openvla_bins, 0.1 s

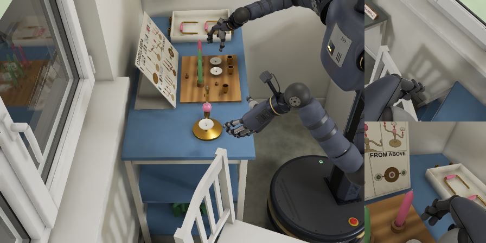R 161 -370 2010, -16 79 59, -56 -57 60, 68, tips 15 5 125, 24 88 125, 6 88 125, -10 40 66, -21 39 59. L 178 -27 1323, -36 -14 92, 61 -78 12, 96, tips 15 12 123, 21 -106 124, 4 -106 125, -13 -107 122, -28 -104 102. Base. Camera 1332, -6 -70 -72

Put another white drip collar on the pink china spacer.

129 137 141 129 132 131 181 128 128 128 128 128 128 128 128 128 128 128 128 128 128 128 128 128 128 128 128 128 255 128 128 128 128 128 128 128 128 128 128 128 128 128 128 128 128 128 128
